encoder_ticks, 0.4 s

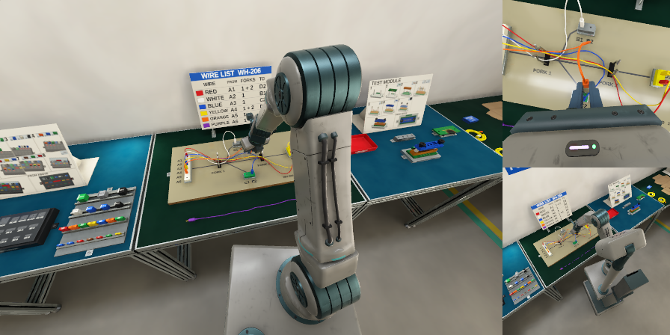R joints -21 27 -5 116 27 14 -37, 572 170 1015, 38 19 -91, 48 -88 2, 11. Torso joints 599. Base. Camera -1 152 1604, 62 2 -78, 3 -100 0
1811,2351,1990,3370,2353,2205,1629,11,599,0,0,2048

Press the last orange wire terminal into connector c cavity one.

1930,2373,2217,3545,2403,1823,1711,5,599,0,0,2048
